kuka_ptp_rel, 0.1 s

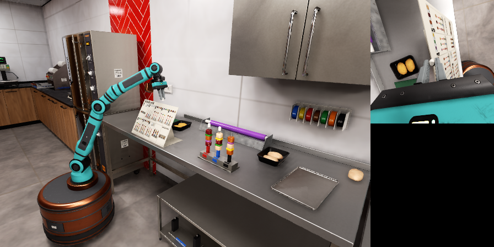R joints 37 21 41 -12 104 -143, 649 -505 309, 6 -30 -95, -98 -20 0, 15. Base. Camera -50 -1890 602, 52 80 -31, 84 -55 1

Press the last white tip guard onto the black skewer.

PTP_REL {A1 0.66, A2 -0.07, A3 0.61, A4 0.18, A5 -0.64, A6 -0.49}
GRIP(0.0)
